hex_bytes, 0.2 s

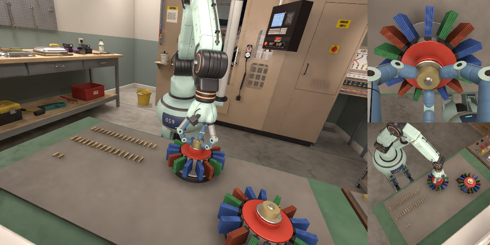R 79 299 524, 0 100 0, -62 0 78, 39, tips 0 -28 133, 24 13 132, -24 14 132. Base. Camera 1208, 5 40 92, 99 -11 0

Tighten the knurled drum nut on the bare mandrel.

800800807800800800B99800800800800800800800800800800800800
